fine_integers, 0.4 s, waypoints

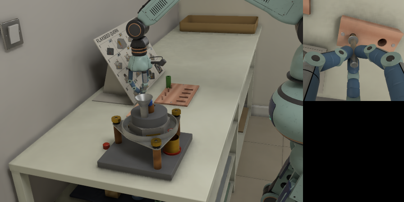R 601 38 102, 1 0 -100, 27 96 0, 5, tips 0 -10 146, 9 5 147, -10 5 147. Base. Camera 87 1248 647, 33 -85 -41, -94 -34 -5
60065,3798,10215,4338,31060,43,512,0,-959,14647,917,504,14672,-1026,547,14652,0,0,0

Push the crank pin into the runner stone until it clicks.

54182,13696,17858,4213,31142,215,0,0,-284,14300,60,-25,14162,-105,36,14110,-2,-9,0
